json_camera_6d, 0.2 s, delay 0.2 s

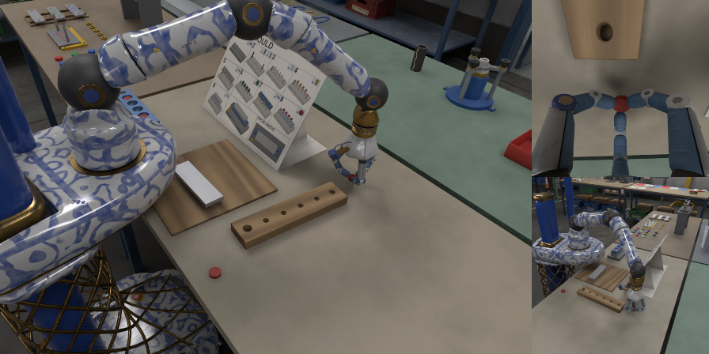R 234 3 1069, -2 76 65, -5 -65 76, 20, tips 0 -16 132, 16 9 133, -16 9 133. Base. Camera 707, 3 -76 -64
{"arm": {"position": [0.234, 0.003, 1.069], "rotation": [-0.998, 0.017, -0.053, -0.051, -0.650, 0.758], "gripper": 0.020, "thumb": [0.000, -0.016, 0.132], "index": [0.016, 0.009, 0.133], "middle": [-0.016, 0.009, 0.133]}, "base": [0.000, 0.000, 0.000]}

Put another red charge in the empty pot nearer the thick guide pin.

{"arm": {"position": [0.180, -0.012, 1.042], "rotation": [-0.998, 0.016, -0.054, -0.051, -0.650, 0.758], "gripper": 0.005, "thumb": [0.000, -0.013, 0.130], "index": [0.010, 0.006, 0.130], "middle": [-0.010, 0.006, 0.130]}, "base": [0.000, 0.000, 0.000]}
